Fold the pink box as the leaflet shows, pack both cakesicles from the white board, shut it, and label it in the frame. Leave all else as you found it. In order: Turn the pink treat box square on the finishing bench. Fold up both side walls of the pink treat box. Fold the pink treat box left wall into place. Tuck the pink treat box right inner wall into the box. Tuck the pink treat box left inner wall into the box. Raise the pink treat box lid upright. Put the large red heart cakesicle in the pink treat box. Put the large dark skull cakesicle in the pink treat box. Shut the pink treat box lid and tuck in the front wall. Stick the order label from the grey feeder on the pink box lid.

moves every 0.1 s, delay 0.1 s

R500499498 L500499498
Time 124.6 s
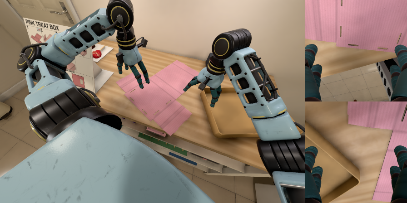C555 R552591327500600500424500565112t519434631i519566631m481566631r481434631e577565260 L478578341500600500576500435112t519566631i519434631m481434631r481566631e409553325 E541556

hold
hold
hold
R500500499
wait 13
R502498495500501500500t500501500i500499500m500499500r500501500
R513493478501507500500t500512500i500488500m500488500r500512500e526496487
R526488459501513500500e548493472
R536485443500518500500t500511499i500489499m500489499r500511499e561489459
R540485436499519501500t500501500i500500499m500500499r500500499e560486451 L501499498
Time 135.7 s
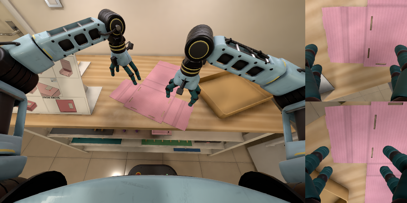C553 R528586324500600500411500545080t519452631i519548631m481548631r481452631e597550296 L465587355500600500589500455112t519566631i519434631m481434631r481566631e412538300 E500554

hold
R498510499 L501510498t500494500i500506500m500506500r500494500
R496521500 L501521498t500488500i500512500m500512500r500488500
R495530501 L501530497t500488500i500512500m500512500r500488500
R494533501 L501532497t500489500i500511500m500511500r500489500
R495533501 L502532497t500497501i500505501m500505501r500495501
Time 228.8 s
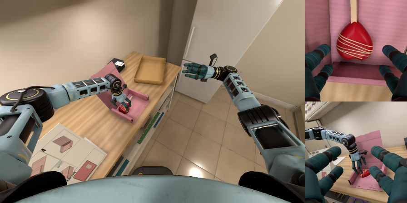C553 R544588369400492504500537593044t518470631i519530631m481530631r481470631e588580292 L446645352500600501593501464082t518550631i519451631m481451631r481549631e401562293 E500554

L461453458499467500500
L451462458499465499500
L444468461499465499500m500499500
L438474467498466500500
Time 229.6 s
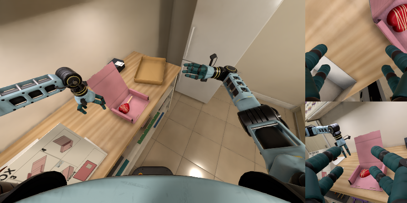C553 R544588369400492504500537593044t518470631i519530631m481530631r481470631e588580292 L411623331501600501593499537087t518552631i519449631m481448631r481552631e376552262 E500554

L428497479500477501500
L432501470500480502500
L436504461501482502500
L439505455501484503500
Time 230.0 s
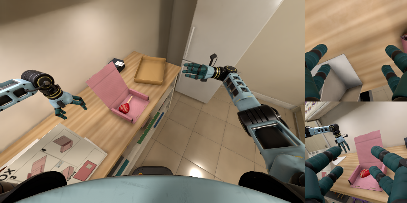C553 R544588369400492504500537593044t518470631i519530631m481530631r481470631e589580292 L387623324500600501580500560087t518552631i519449631m481448631r481552631e373550247 E500554

L441506452502485503500e497495453
Re500501501 L442507450501486503500e500497454
L443508450501487503500e502497457
L443509450502489503500e504496461
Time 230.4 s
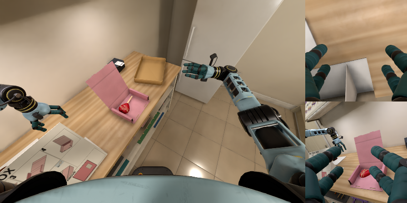C553 R544587369400492504500537593044t518470631i519530631m481530631r481470631e589580292 L366624308497600502568500573087t518552631i519449631m481448631r481552631e372547231 E500554

L444510449502491503500e505497466
L444511448502493503500e507498467
L444510447502494503500
L444510447502495503500
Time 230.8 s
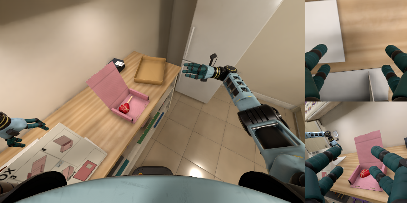C553 R544588370400492504500537593044t518470631i519530631m481530631r481470631e589580292 L347629291494600504560500580087t518552631i519449631m481448631r481552631e375547219 E500554

L444510448502495504500
L444512449502496504500
L444513450502496504500e501506494
Re500500500 L443515451e499512502
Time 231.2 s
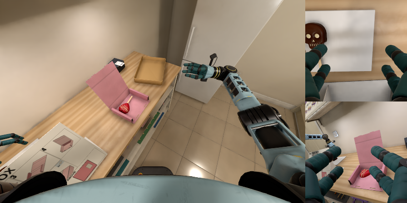C553 R544588370400492504500537593044t518470631i519530631m481530631r481470631e589580293 L327633274490599506555500583087t518552631i519449631m481448631r481552631e376547215 E500554

L443518452501498502500
L453515461
L471509476
hold
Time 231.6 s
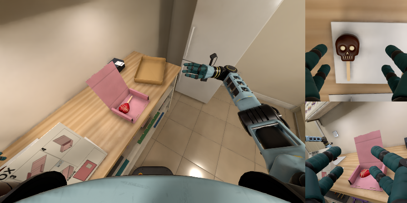C553 R544587370400492504500537593044t518470631i519530631m481530631r481470631e589580293 L309639258489599508554499584087t518552631i519448631m481448631r481552631e375551219 E500554

hold
hold
hold
hold
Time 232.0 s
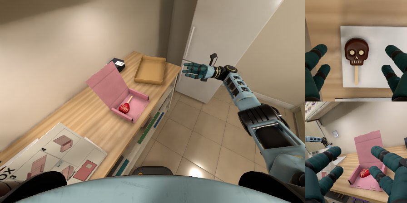C553 R544587370400492504500537593044t518470631i519530631m481530631r481470631e589580293 L308639257488599507554500584087t518552631i519448631m481448631r481552631e375552219 E500554

hold
L501499500
L502498500
hold
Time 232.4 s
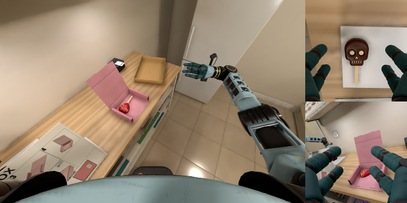C553 R544587370400492504500537593044t518470631i519530631m481530631r481470631e589580293 L308639257488599507554500584087t518552631i519448631m481448631r481552631e375551220 E500554

hold
hold
L503513498t500497501i500503500m500503500r500497500
L506526497t500495501i500505501m500505501r500495501
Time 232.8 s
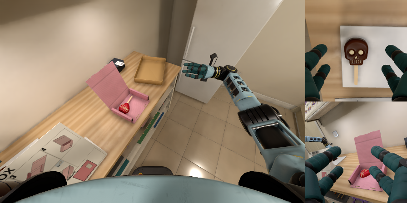C553 R544587370400492504500537593044t518470631i519530631m481530631r481470631e589580293 L308639257488599507554500584086t518551631i519449631m481449631r481551631e375552220 E500554

L508536496t500497500i500503500m500503500r500497500
L509537497t500497500i500505500m500505500r500495500
L506530497t500501499i500498499m500499499r500501499
L503520498t500501500i500499500m500499500r500501500e496500521
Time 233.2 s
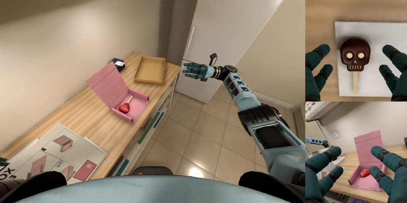C553 R544587370400492504500537593044t518470631i519530631m481530631r481470631e589580293 L311652257488599507554500584078t518547631i519453632m481453631r481547631e374555224 E500554

L501516498i500498500r500502500e494492535
L501517498e495492544
L501518499e497500541
L501513499
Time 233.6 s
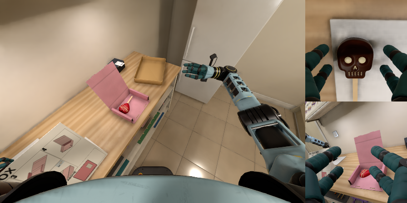C553 R544588370400492504500537593044t518470631i519530631m481530631r481470631e589580293 L311658256488599507554500584081t518549631i519451631m481451631r481549631e372553236 E500554

hold
hold
Lt500496500i500504500m500504500r500496500
hold
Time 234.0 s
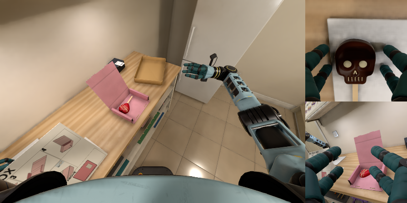C553 R544588370400492504500537593044t518470631i519530631m481530631r481470631e589580293 L311660256488599507554500584078t518547631i519453631m481453631r481547631e372554239 E500554

L501499500t500496500r500496500
Lt500496500i500504500m500504500r500496500
Lt500495500i500504500m500504500r500496500
Li500504500m500504500r500495500
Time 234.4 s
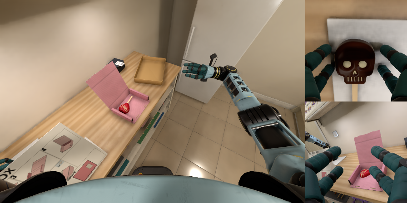C553 R544588370400492504500537593044t518470631i519530631m481530631r481470631e589580292 L311660256488599507554500584069t518542631i519457631m481457631r481544631e372554239 E500554

Lt500495500i500504500m500504500
Lt500495500i500504500m500504500r500495500
Lt500495500i500504500m500504500r500495500
Lt500495500i500504500m500504500r500495500
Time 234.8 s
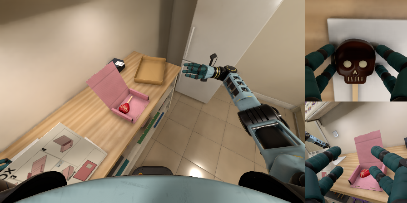C553 R544588370400492504500537593044t518470631i519530631m481530631r481470631e589580293 L310660256488599507554500584058t518535631i519461631m481460631r481539631e372554239 E500554

Lt500495500i500505500m500504500r500495500
Lt500495500i500505500m500505500r500495500
Lt500500499i500505500m500500499r500495500
Lt500499500i500501500m500501500r500499500
Lt500494499i500508499m500508499r500492499
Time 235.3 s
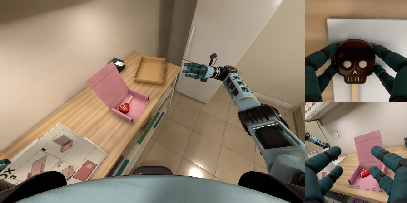C553 R544588370400492504500537593044t518470631i519530631m481530631r481470631e589580293 L310660256488599507554500584052t518533631i519465632m481461631r481537631e372554239 E500554

Lt500490498i500514497m500515498r500486497
Lt500488497i500518496m500519497r500482496
Lt500490498r500482497
Li500516497
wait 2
L502494499
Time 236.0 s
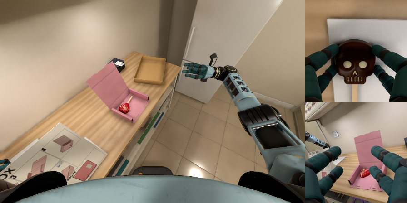C553 R544588370400492504500537593044t518470631i519530631m481530631r481470631e589580293 L310660256488599507554500584047t519530630i519467631m481463631r481535631e372554239 E500554

L502487499
L502475499
L503465501
L511454511
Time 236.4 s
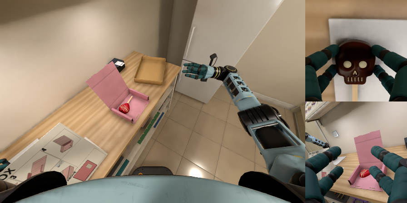C553 R544588370400492504500537593044t518470631i519530631m481530631r481470631e589580292 L311654256488599507554500584046t519529630i519467631m481463631r481535631e373550231 E500554

L521447525501502500500
L533452539500504500500
L542462549500507500500
L549474554500509500500
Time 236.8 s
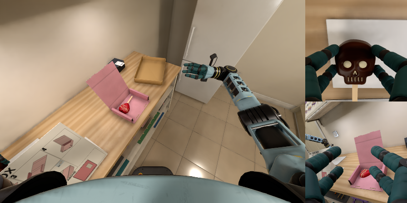C553 R544588370400492504500537593044t518470631i519530631m481530631r481470631e589580293 L318640265488599507556501583046t519529630i519467631m481463631r481535631e375541222 E500554

L553481557501511499500
L556484557501511499500
L557485557501512499500
L557485556500512499500
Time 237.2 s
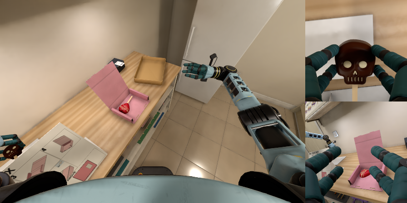C553 R544588370400492504500537593044t518470631i519530631m481530631r481470631e589580292 L335633285489599509565501576046t519529630i519467631m481463631r481535631e375538224 E500554

L557486555500513499500
L558487554500516499500
L560488553500520499500
L562490551501522499500
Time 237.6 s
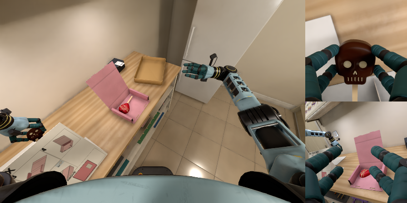C553 R544588370400492504500537593044t518470631i519530631m481530631r481470631e589580292 L354628304491599510577501564046t519529630i519467631m481463631r481535631e373541231 E500554

L563491550501523500500
L563491548501524500500
L564491546500525500500
L566493539500525499500
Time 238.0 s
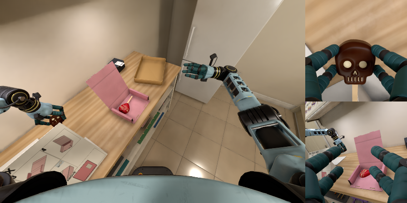C553 R544588370400492504500537593044t518470631i519530631m481530631r481470631e589580292 L378625323494599513593501537046t519529630i519467631m481463631r481535631e372548243 E500554

L569496531500524499500
L573499521501524500500
L577500514501524500500e510516535
L579502509501524500500e512515536
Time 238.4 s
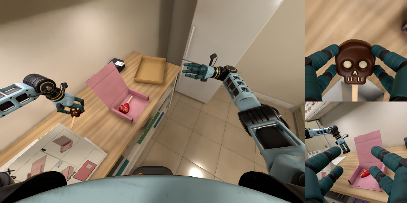C553 R544588369400492504500537593044t518470631i519530631m481530631r481470631e589580292 L398625332498599513599501513046t519529630i519467631m481463631r481535631e374555255 E500554

L579503508500524499500
L578506510500523499500
L576508514500520499500
L573511522500517500500
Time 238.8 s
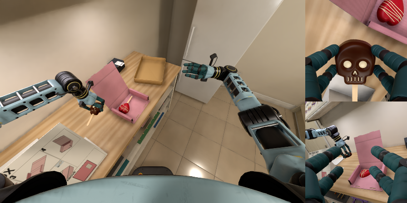C553 R544588369400492504500537593044t518470631i519530631m481530631r481470631e589580292 L428627337502599513598500482046t519529630i519467631m481463631r481535631e381561269 E500554

L571513529500514500500
L569515534501511500500
L567517538501510499500
L565519540501508499500
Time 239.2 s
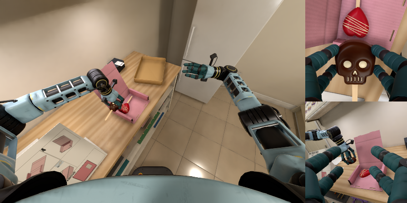C553 R544588369400492504500537593044t518470631i519530631m481530631r481470631e589580292 L452632348504599512595500467046t519529630i519467631m481463631r481535631e396569287 E500554

L561520543501507499500
L554524548
L546525550502502500500
L529519537502501500500
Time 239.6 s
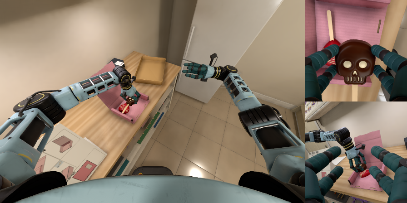C553 R544588369400492504500537593044t518470631i519530631m481530631r481470631e589580291 L471640364505599511592499461046t519529630i519467631m481463631r481535631e420573299 E500554

L514509519
hold
hold
hold
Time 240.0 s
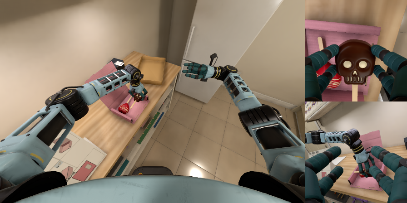C553 R544588369400492504500537593044t518470631i519530631m481530631r481470631e588580291 L475642369505599512592500461046t519529630i519467631m481463631r481535631e427573301 E500554

hold
hold
hold
L499499498
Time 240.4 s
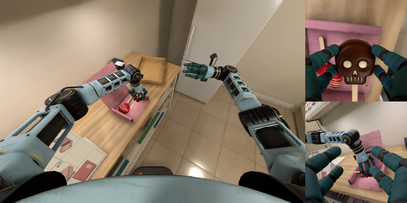C553 R544588369400492504500537593044t518470631i519530631m481530631r481470631e589580291 L475643369505599513592500461046t519529630i519467631m481463631r481535631e427573301 E500554

L498499497
hold
Lt499492499i501515497m501518497r501482497
Li501515497m501518497r501482497
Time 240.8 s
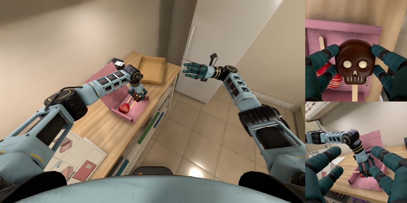C553 R544588369400492504500537593044t518470631i519530631m481530631r481470631e589580291 L475643369505599513592500461046t519529630i519467631m481463631r481535631e427573301 E500554

Li501515497m501518497r501482497
Li501515497m501518497r501482497
L499507498i501515497m501518497r501482497
L499521498i501515497m501518497r501482497
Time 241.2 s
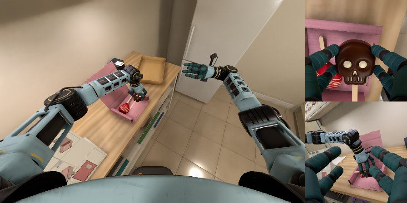C553 R544588369400492504500537593044t518470631i519530631m481530631r481470631e589580291 L475643369505599513592500461046t518530631i519468631m481463631r481535631e427573301 E500554

L499534498i501515497m501518497r501482497
L499540499i501515497m501518497r501482497
L499537499i501515497m501518497r501482497
L499529499i501515497m501518497r501482497
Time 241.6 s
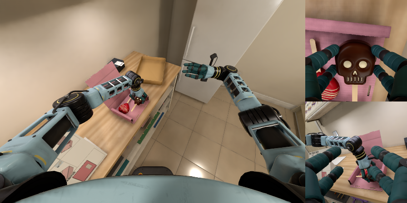C553 R544588369400492504500537593044t518470631i519530631m481530631r481470631e589580291 L475655369505599512592500461046t518530631i519468631m481463631r481535631e433577300 E500554

L499519498i501515497m501518497r501482497
L499511498i501515497m501518497r501482497
L499506498i501515497m501518497r501482497
Li501515497m501518497r501482497
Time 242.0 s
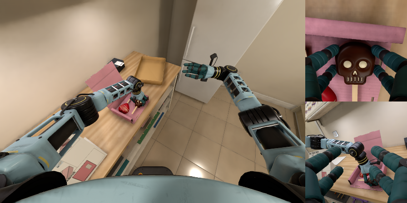C553 R544588369400492504500537593044t518470631i519530631m481530631r481470631e589580291 L475661369505599513592500461046t518530631i519468631m481463631r481535631e436579299 E500554

Li501515497m501518497r501482497
Li501515497m501518497r501482497
Li501515497m501518497r501482497
Li501515497m501518497r501482497
Lt500494499i501511498m501514498r501487498
Lt500498500i500504500m500505500r500495500
Lt500501500i500499500m500499500r500501500
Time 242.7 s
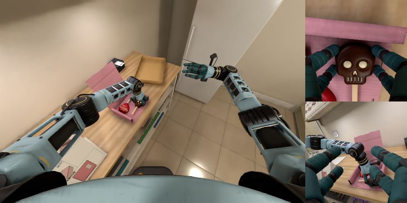C553 R544588369400492504500537593044t518470631i519530631m481530631r481470631e589580292 L475661369505599513592500461046t519530631i519467631m481462631r481535631e436579299 E500554

Lt500503500i500497500m500497500r500503500
Lt500505500i500495500m500495500r500505500
Lt500515500i500489500m500489500r500511500
Lt500513500m500492500r500508500
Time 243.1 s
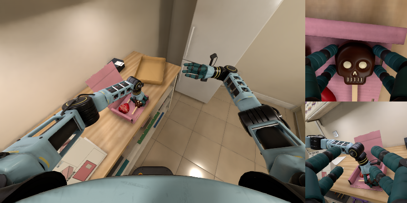C553 R544588369400492504500537593044t518470631i519530631m481530631r481470631e589580292 L475661369505599513592500461055t519534631i519463631m481459631r481539631e436579299 E500554

Lt500507500i500494500m500493500r500503500
Lm500501500
Lm500504500r500501500
hold
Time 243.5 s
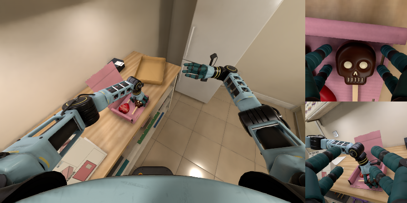C553 R544588369400492504500537593044t518470631i519530631m481530631r481470631e589580291 L475661369505599513592500461072t519544631i519456631m481453631r481543631e436579299 E500554

hold
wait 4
L499497498r500502500
L499487498
L499474498
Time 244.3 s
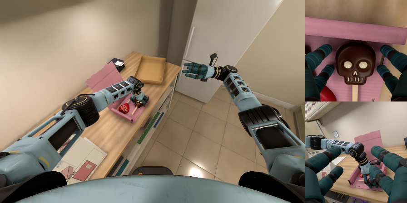C553 R544588369400492504500537593044t518470631i519530631m481530631r481470631e589580291 L475660369505599513592500461072t519544631i519456631m481455631r481544631e435579299 E500554

L499457499r500500499
L500445496500499500500t500496500i500504500m500505500r500495500
L504443482501497500500i500506500m500506500r500494500
L510446466502493499500i500504500m500504500r500496500
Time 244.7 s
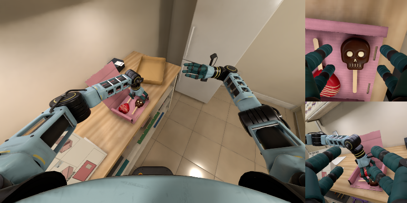C553 R544588369400492504500537593044t518470631i519530631m481530631r481470631e589580291 L475644368505599514593501462067t519541631i519459631m481459631r481541631e426574300 E500554

L514451453502491499500t500495500i500506500m500506500r500493500
L516455447502490499500t500499500i500499500m500501500r500499500
L518459444502489499500i500499500m500499500r500501500
L519463442502488499500
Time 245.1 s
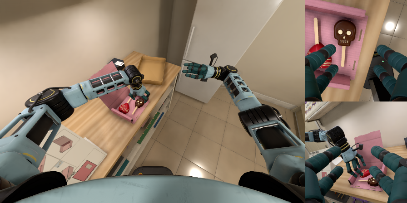C553 R544588369400492504500537593044t518470631i519530631m481530631r481470631e589580292 L481628352505598519596501472062t519539631i519461631m481462631r481538631e415570298 E500554

L520466440502488500500
L520467439502488500500
L520468438502488500500
L520468438502488499500
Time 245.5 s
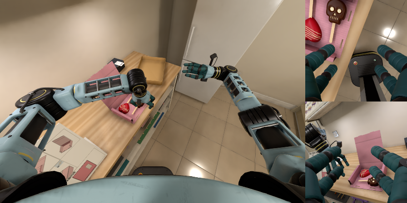C553 R544588369400492504500537593044t518470631i519530631m481530631r481470631e589580292 L488617332502597523599501486063t519539631i519460631m481460631r481540631e413569298 E500554

L520468438502488499500
L519469441502488499500e522490511
L513478458e519488510
L507489477e511489507
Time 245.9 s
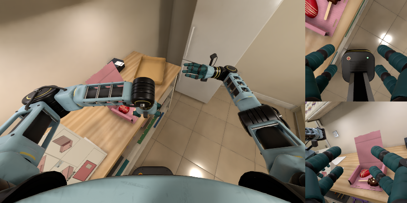C553 R544588369400492504500537593044t518470631i519530631m481530631r481470631e588580292 L494607313501596527600500500063t519539631i519460631m481460631r481540631e418566301 E500554

Le505495503
hold
hold
L499499499500499500500
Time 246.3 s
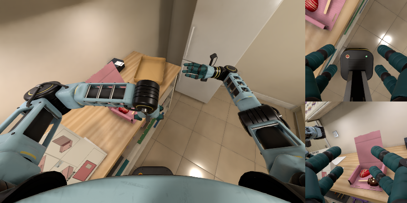C553 R544588369400492504500537593044t518470631i519530631m481530631r481470631e588580292 L495606311500597526600500500063t519539631i519460631m481460631r481540631e420565302 E500554

hold
hold
L499500499
B500499501
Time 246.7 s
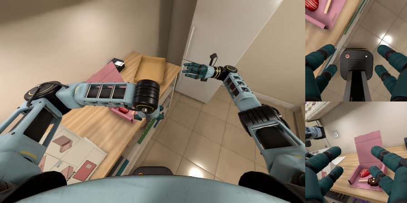C553 R544588369400492504500537593044t518470631i519530631m481530631r481470631e588580292 L495606312500597526600500501063t519539631i519460631m481460631r481540631e420565302 E500554

B502495508
B506489517
B509483527
B512478536
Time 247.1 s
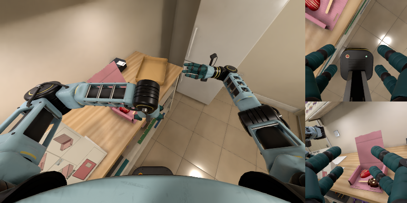C553 R544587370400492504500537593044t518470631i519530631m481530631r481470631e589580293 L495606312500597526600500501063t519539631i519460631m481460631r481540631e421565303 E500554

B515473545
B518468553
B520463560
B523459566
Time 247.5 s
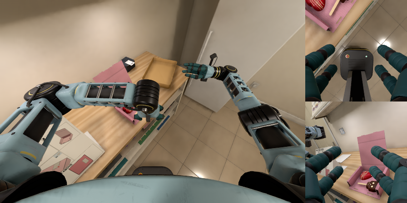C553 R544588370400492504500537593044t518470631i519530631m481530631r481470631e589580292 L495606312500597526600500501063t519539631i519460631m481460631r481540631e420565302 E500554

B525456572
B527454577
B528452580
B529451582
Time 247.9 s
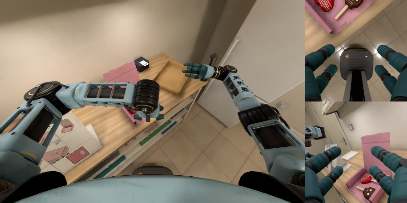C553 R544588370400492504500537593044t518470631i519530631m481530631r481470631e588580293 L495606312500597526600500501063t519539631i519460631m481460631r481540631e419565302 E500554

B530450583
B530450584
B530450583
B529451581
